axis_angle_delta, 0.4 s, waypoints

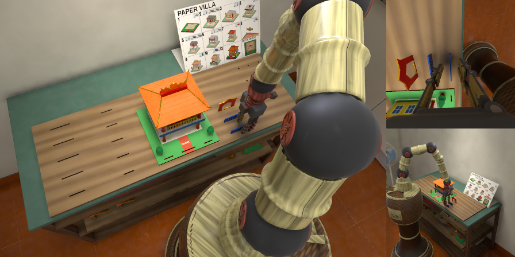R 259 -390 65, -1 1 -100, -91 42 1, 41. Base. Camera 121 173 984, 27 -39 -88, -76 -65 6

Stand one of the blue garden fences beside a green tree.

position: 0.0 0.0 -2.2; rotation: -0.83 0.54 0.13 0.3
base: 0.1 0.1 0.0
